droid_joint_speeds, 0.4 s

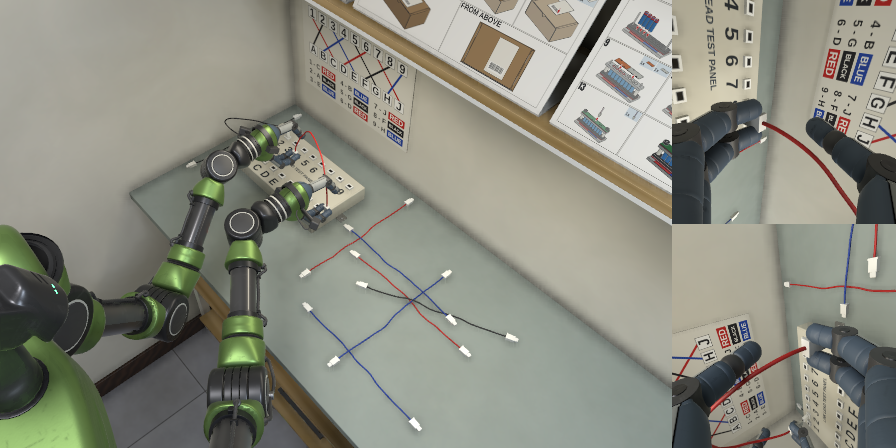R joints -52 49 53 91 53 81, 705 295 207, 83 0 -56, -56 2 -83, 36, tips 0 -27 145, 12 26 146, -12 26 146. L joints 30 29 87 56 -33 132, 773 499 196, 82 2 -57, 57 4 82, 35, tips 0 27 145, 12 -26 147, -12 -25 147. Torso joints 519. Base. Camera 98 -423 1218, 43 49 -76, 75 -66 0

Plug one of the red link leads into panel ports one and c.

[0.00, 0.01, -0.02, -0.01, 0.00, 0.01, 0.71, 0.000, 0.000, 0.000, 0.000, 0.002, 0.003, 0.000, 0.000, 0.000, 0.00, 0.00, -0.01, 0.01, 0.00, -0.01, 0.73, 0.000, 0.000, 0.000, 0.000, 0.000, 0.000, 0.000, 0.000, 0.000, 0.000, 0.000, 0.000, 0.000]
